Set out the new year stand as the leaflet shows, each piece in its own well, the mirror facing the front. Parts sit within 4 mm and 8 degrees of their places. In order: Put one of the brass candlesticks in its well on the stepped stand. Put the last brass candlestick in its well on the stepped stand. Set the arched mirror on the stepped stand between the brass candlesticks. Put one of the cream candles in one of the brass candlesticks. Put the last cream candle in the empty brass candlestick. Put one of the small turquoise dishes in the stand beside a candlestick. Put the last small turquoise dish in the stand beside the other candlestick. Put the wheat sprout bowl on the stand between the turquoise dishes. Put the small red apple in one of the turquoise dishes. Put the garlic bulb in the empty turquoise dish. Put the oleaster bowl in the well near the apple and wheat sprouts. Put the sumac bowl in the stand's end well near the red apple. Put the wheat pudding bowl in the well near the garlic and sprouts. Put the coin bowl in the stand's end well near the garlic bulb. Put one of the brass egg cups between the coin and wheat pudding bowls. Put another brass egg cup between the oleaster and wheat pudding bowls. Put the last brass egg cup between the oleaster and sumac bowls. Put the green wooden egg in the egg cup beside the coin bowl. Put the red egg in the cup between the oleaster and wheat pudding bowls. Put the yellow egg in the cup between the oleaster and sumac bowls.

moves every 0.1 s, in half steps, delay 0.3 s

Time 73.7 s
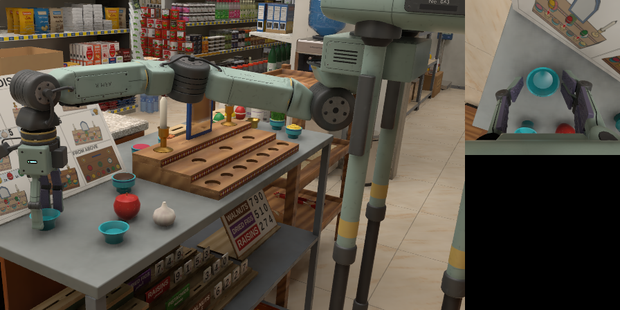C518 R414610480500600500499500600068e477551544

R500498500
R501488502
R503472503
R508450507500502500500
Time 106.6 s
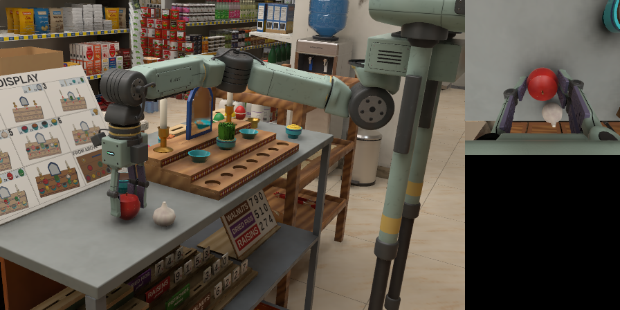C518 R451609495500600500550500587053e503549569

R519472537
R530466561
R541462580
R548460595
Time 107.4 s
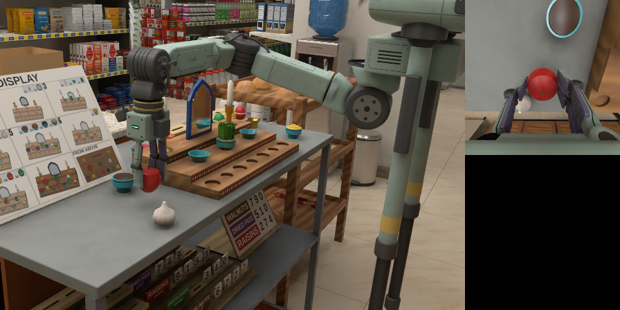C518 R461599515499600500550501587053e507541590

R550468600e558486592
R549470598e561490586
R549472597e565492580
R548474595
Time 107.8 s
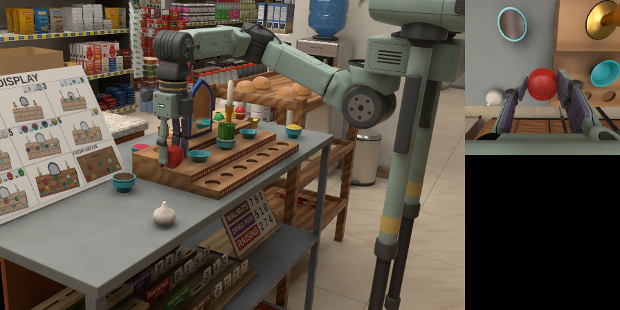C518 R471592536499600500549501587053e517536611

R540486578
R529498559
R516510535
R506518513
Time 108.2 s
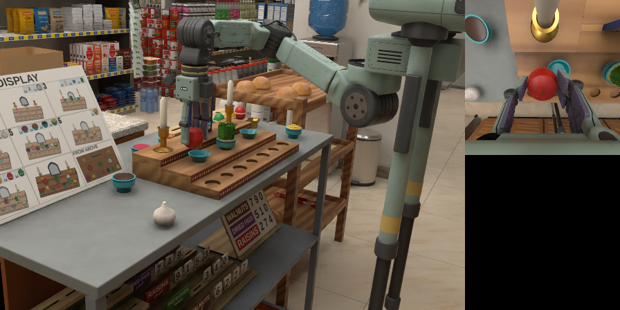C518 R481587556499600500549500587053e531534629

R501518502
R500512500
hold
hold
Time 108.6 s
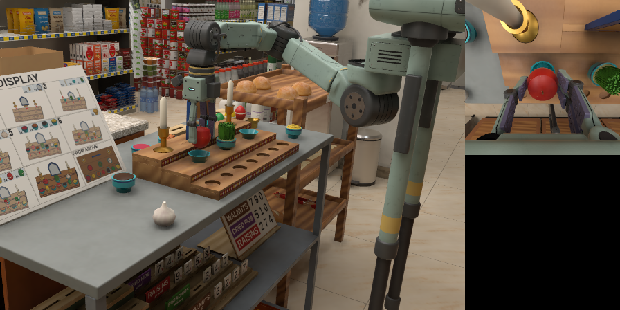C518 R484589562500600500549500587053e537535635

hold
R500506500
R498514501
R498520501
R500522500
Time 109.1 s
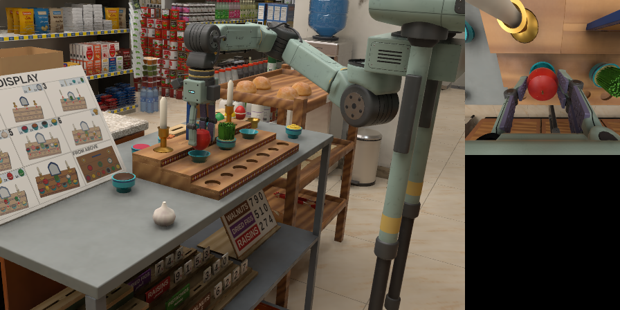C518 R484591562500600500549500587053e537536635

R500516500
R500512500
R500508500
hold
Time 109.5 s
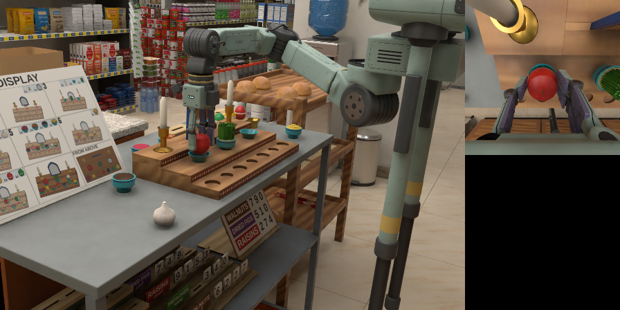C518 R484594562500600500549500587053e537537635

hold
R500500500
hold
hold
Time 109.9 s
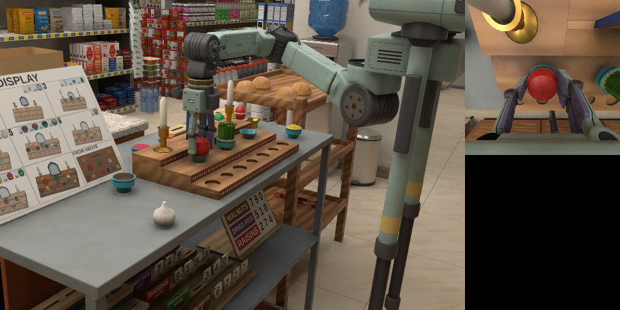C518 R484596562500600500549500587053e537538636

R500500500500500500510
hold
hold
hold
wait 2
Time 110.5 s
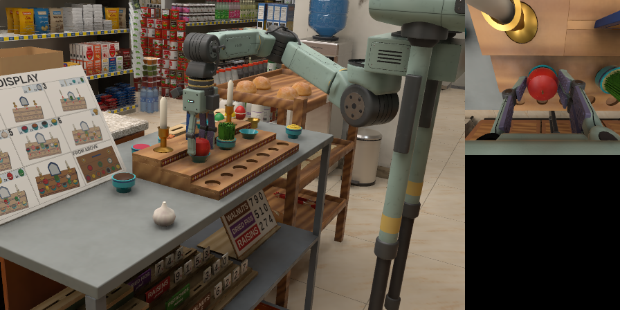C518 R484596562500600500549500587060e537538636

R500492500
R500480500
R499462498
R498444492
R496436477
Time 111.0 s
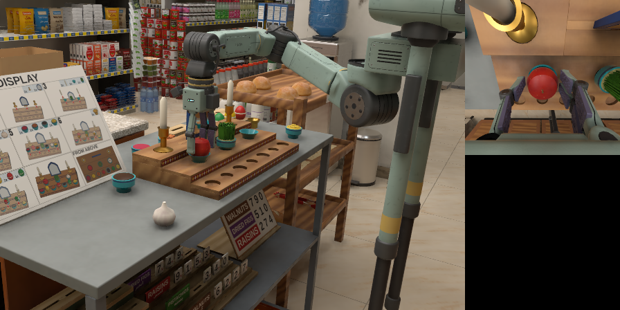C518 R484595562500600500549500587063e537538635

R493440457
R489456432e460480450
R483474409
R480494395
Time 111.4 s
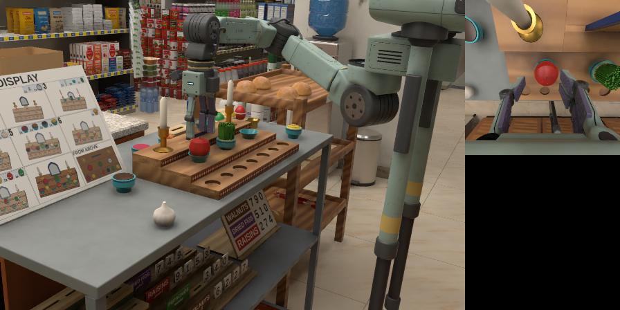C518 R484584559500600500549500587063e536533633

R480506388e428520419
R481518390e429534418
R481528390e440524413
R482530387
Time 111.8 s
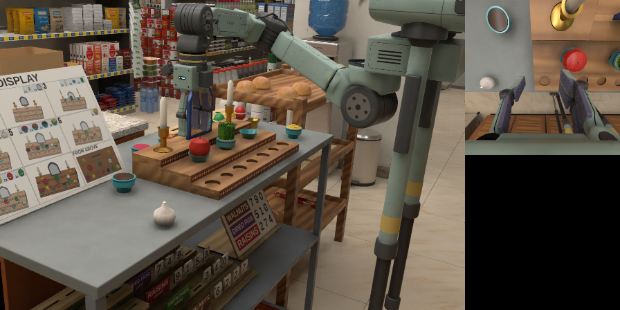C518 R480579539501600500549499587063e526529619

R480530388
R480532393
R480536395
R483536405
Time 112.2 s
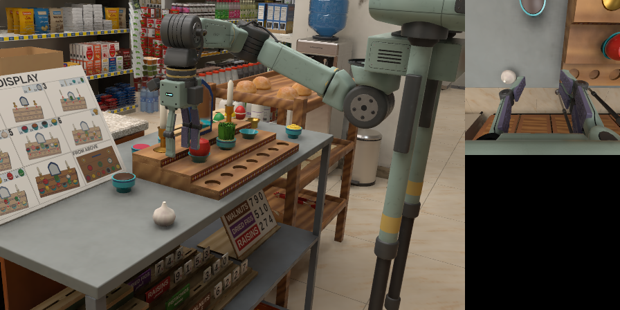C518 R476584515501600501549499587063e513534600

R487536423
R491532451
R494530478
R497524497
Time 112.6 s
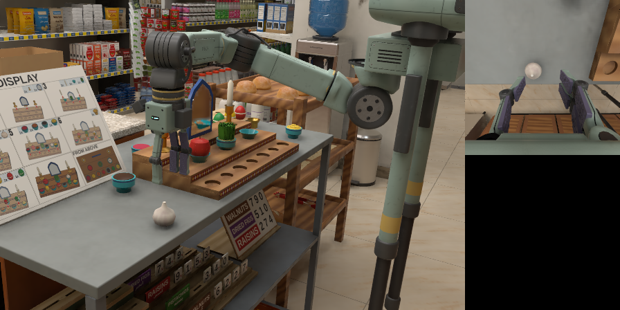C518 R472591494501600501549499587063e506537579

R499516503
R498508501
hold
R500500500
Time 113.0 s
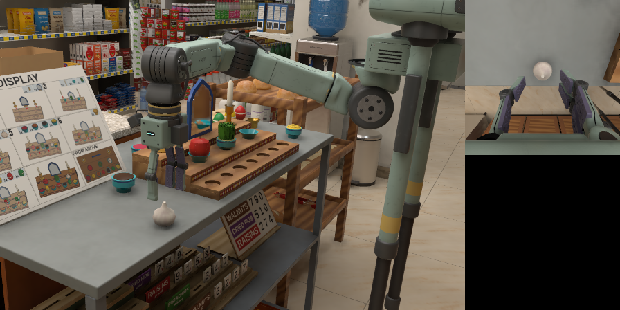C518 R471597490500600500549500587063e505540573

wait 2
R500510500
R500524500
R500542500
R500550500
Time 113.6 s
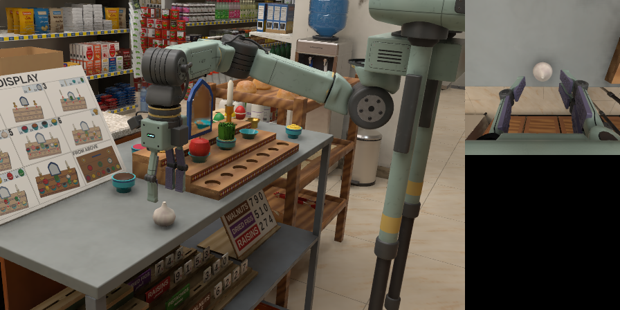C518 R471598490500600500549500587063e505541574

R501542502
R500528500
R500516500
R500512500
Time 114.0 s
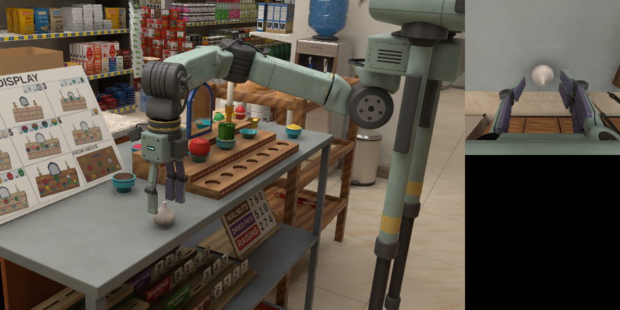C518 R471605490500600500549500587063e504544574

hold
hold
hold
R500500500500500500477
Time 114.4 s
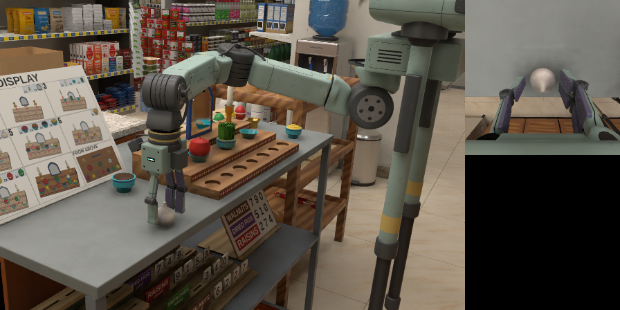C518 R471610490500600500549500587063e503546574

hold
hold
hold
hold
hold
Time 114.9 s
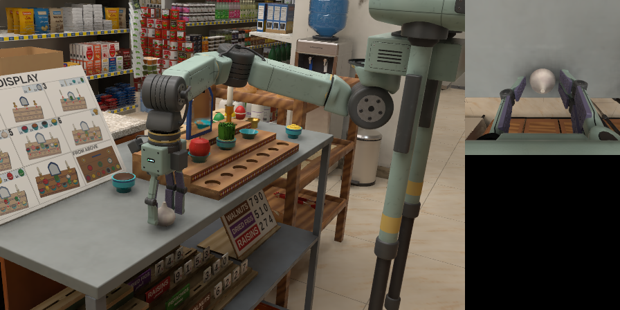C518 R471610490500600500549500587059e503546575

hold
R500500500500500500493
R503496503500500500504
R506488508
